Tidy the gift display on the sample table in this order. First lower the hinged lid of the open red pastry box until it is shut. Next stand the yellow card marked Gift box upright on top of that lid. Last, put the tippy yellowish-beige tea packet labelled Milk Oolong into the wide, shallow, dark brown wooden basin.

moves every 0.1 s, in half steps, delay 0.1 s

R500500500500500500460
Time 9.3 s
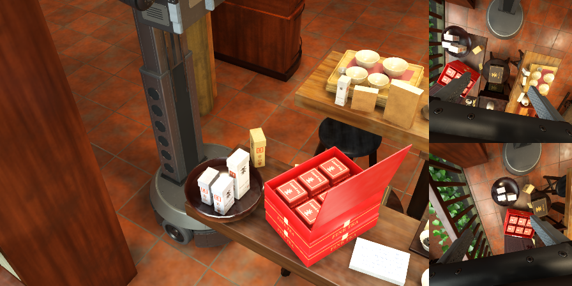C544 R482627483500600500558500581110e424562509 L541632573500600500558500581110e538553644

R499516492495494497460e483506496
R498540479490486490460e458518483
R497568466484478481462e436542462
R497586456480470476500e423566443
R497596449477466474500
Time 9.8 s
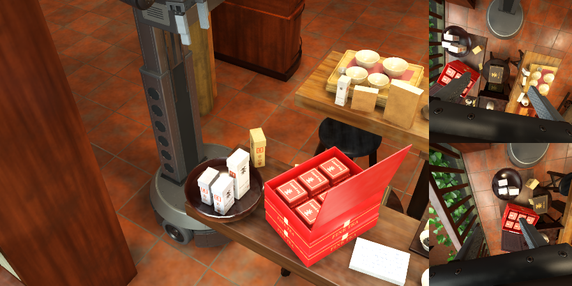C544 R482639477512599490545503589070e412570502 L541632573500600500558500581110e538553643

R497598449475466473500
R500598451475466473500
R501596454475464473500
R500594456475466473500
R496594453475466473500
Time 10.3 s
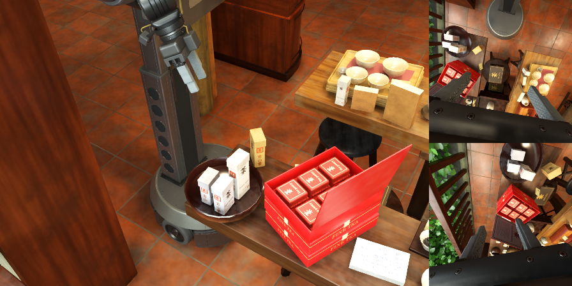C544 R481662465537590479520514597056e396592489 L541632573500600500558500581110e538553643

R498580462479472478500
R504558473483480486500e473640479
R510538483487486491500e485564497 L502500501
R509530487489488495500e483506510
R505528489490490493500
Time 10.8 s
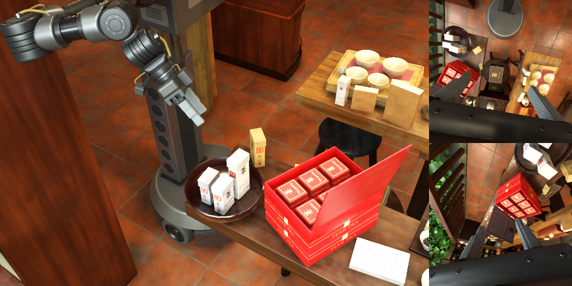C544 R483680457556579475502528596056e383628483 L540632572500600500558500581110e538553643

R505532486490488493500
R519546474486482492500
R539568459480476491500
R562570454477476494500
R583558456476480500500
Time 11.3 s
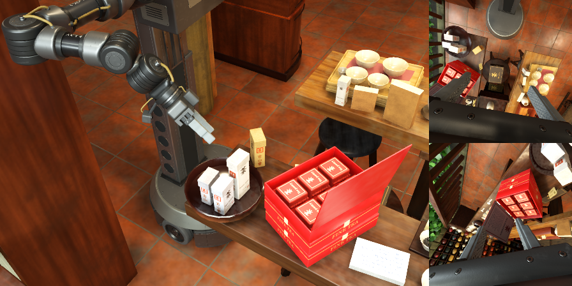C544 R490693449566571475488542590056e385637481 L540631573500600500558500581110e538553644

R597542463478486507500
R601528471482492512500
R605514476484496516500
R606504479484498518500e655552472
R608498483485502521500e653508474
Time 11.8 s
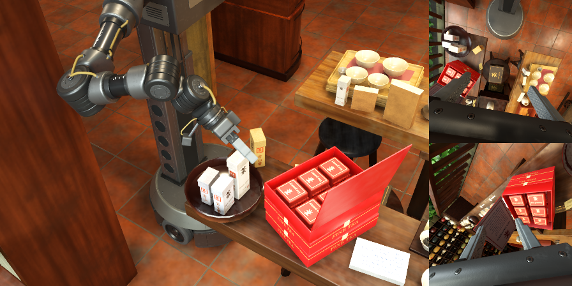C544 R516700441561573469476554580056e417666472 L540631573500600500558500581110e538553644

R606496485487504522500e647474479
R605492484488504521500e640450486
R605490484488504521500e639448498
R603490483488504521500e641456512
R602492484488504521500
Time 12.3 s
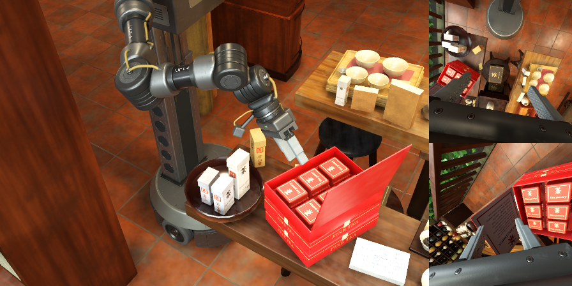C544 R544699436545579459467558575056e454656469 L541632573500600500558500581110e538553643

R601492486488504521500
R601494486488504521500
R584494489488504516500
R562496492492504511500
R532496496495502507500
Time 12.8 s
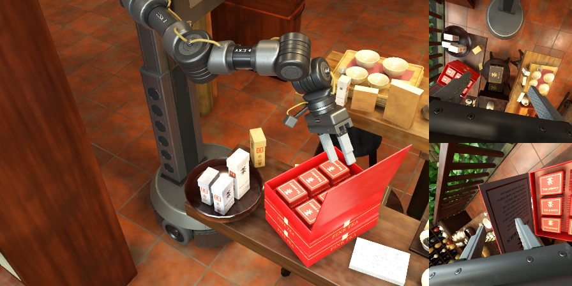C544 R567697432531581450459559570056e486647481 L541632573500600500558500581110e538553643

R510498500
R500500500
hold
hold
hold
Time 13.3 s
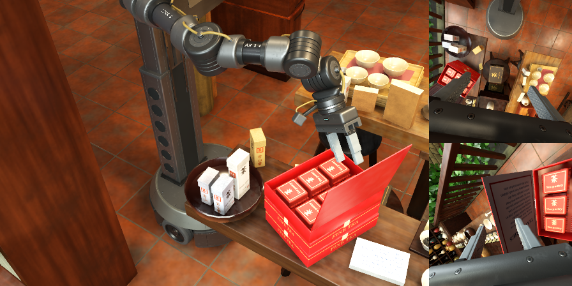C544 R568697432530581449459559570056e488646483 L540632573500600500558500581110e538553643

hold
R500500503
R500500503
hold
hold
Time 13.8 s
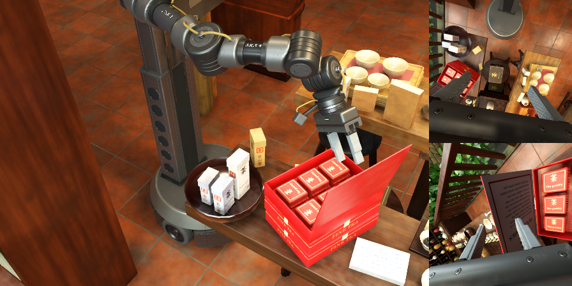C544 R569697432530581449459559570056e488646483 L541632573500600500558500581110e538553643

hold
R508514489
R515528476
R514538473
R512540476
R508542486
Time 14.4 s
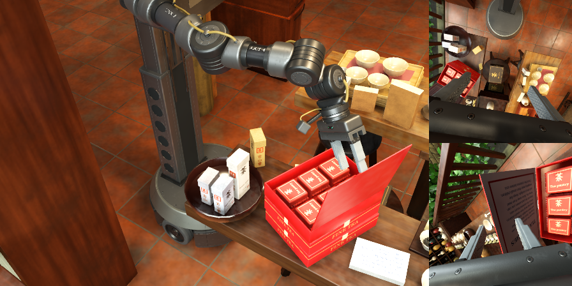C544 R571703428530581449459559570056e493648486 L541632573500600500558500581110e538553643

R501538498
R489520519
R477500540498500499500
R465494556493500495500
R458500566490500493500
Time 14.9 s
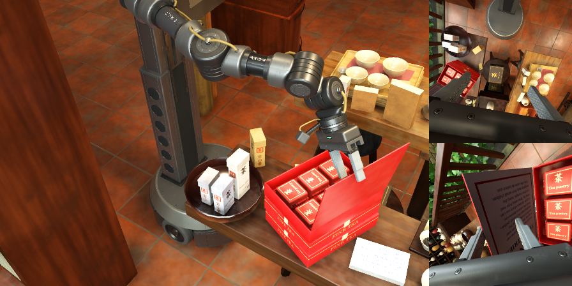C544 R569709432530580448460560569056e485655482 L541632573500600500558500581110e538553643

R456508569490500493500
R456516572492500497500e457532484
R461528568502500501500e477522494
R464542565511500508500e496514502
R462560567521500512500e503498502
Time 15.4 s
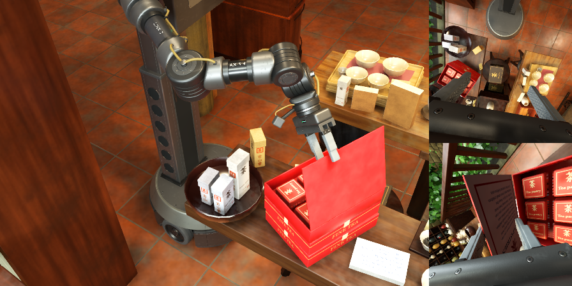C544 R558713450533577445461564566056e475662478 L541632573500600500558500581110e538553643

R462574567526500516500e506486499
R463588562527502517500e507488500
R467592553526502516500e510492503
R475588541522500513500e508506506
R480582532517500510500e504522508
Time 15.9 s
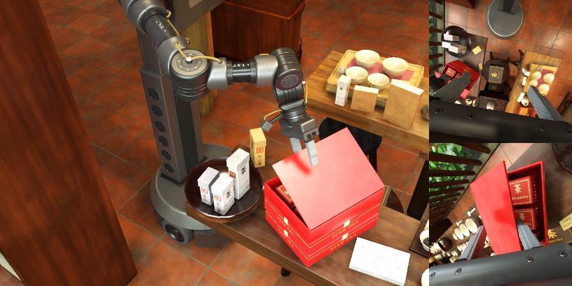C544 R549734465522590462455544578056e477661478 L541632573500600500558500581110e538553643

R487564522
R492544514
R493526510
R494512508
R493504510
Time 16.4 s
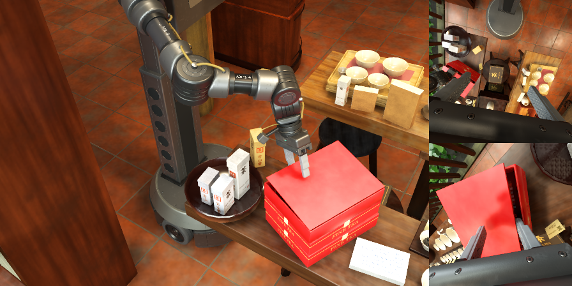C544 R546747470519593467454538580056e476666479 L541632573500600500558500581110e538553643

R492498514
R488492521
R484488526e496488495
R489492519
R497496508
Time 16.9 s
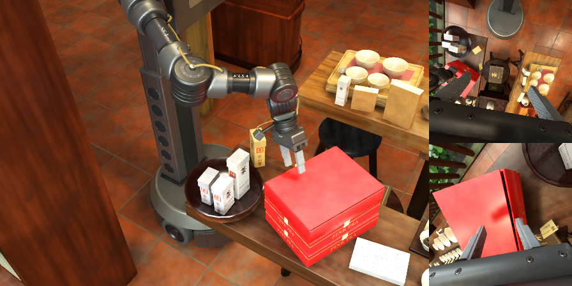C544 R543746475519593467454538580056e475665479 L541632573500600500558500581110e538553643

hold
hold
hold
hold
R497498500
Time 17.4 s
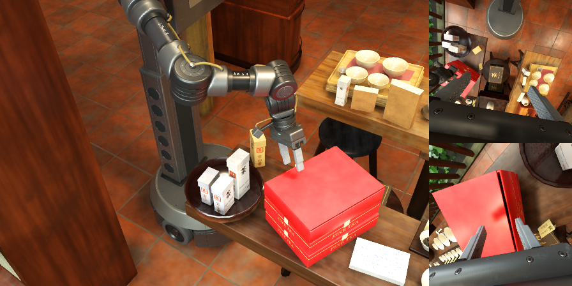C544 R543746475519593467454538580056e475665479 L541632573500600500558500581110e538553643

hold
hold
hold
R500496524500494503523e518480503
R505494552500490507500e537466509
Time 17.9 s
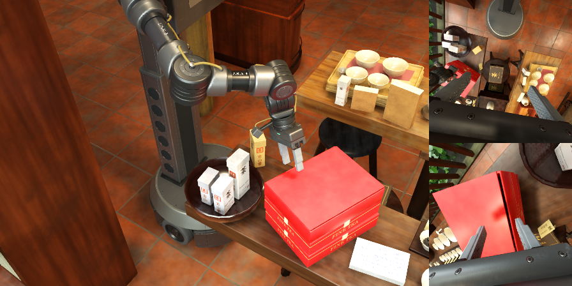C544 R543745477519593468452537580062e476664479 L541632573500600500558500581110e538553643

R523494575500482514500e572454529
R539498584498476520500e598456552
R551500588498470523500e603470569
R552508586497468525500e596492578
R545528578498466528500e587508584
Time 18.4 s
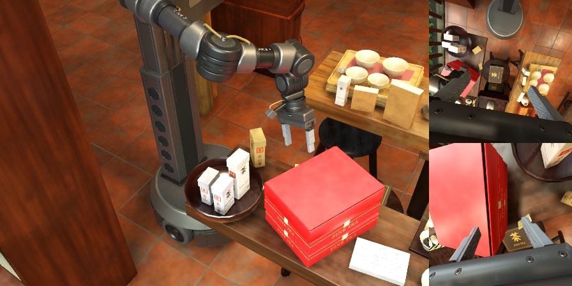C544 R553745498509595469430528566079e498655492 L541632573500600500558500581110e538553643

R536552570499462529500
R525572547499462529500
R512590528498464528500
R504596512498470523500
R499592502498472520500
